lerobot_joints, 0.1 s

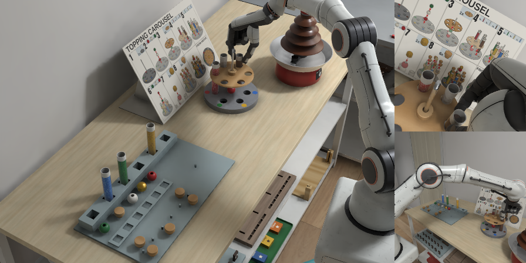R joints 51 45 62 21 66 -74, 636 -480 143, 3 18 -98, 99 -14 1, 9, tips 22 46 176, 22 88 178, 10 64 89, -14 61 79, -31 59 72. Torso joints 420. Base. Camera 114 1178 1290, 29 -70 -66, -92 -39 0
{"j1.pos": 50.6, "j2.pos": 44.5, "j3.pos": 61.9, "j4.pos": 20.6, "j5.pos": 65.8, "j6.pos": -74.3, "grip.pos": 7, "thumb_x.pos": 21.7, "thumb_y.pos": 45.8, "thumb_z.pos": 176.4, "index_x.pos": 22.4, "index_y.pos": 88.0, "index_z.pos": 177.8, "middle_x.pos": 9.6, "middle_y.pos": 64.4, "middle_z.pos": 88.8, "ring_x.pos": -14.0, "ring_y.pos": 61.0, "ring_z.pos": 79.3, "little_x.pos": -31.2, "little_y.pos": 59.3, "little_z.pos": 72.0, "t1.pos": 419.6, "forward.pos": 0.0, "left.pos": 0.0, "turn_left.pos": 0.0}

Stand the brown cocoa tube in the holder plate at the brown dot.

{"j1.pos": 50.6, "j2.pos": 44.4, "j3.pos": 62.0, "j4.pos": 20.6, "j5.pos": 65.7, "j6.pos": -74.2, "grip.pos": 8, "thumb_x.pos": 21.7, "thumb_y.pos": 43.8, "thumb_z.pos": 176.4, "index_x.pos": 21.4, "index_y.pos": 89.0, "index_z.pos": 177.8, "middle_x.pos": 9.5, "middle_y.pos": 64.4, "middle_z.pos": 88.7, "ring_x.pos": -14.0, "ring_y.pos": 60.0, "ring_z.pos": 79.3, "little_x.pos": -30.4, "little_y.pos": 58.8, "little_z.pos": 72.6, "t1.pos": 419.6, "forward.pos": -0.1, "left.pos": -0.2, "turn_left.pos": 0.0}
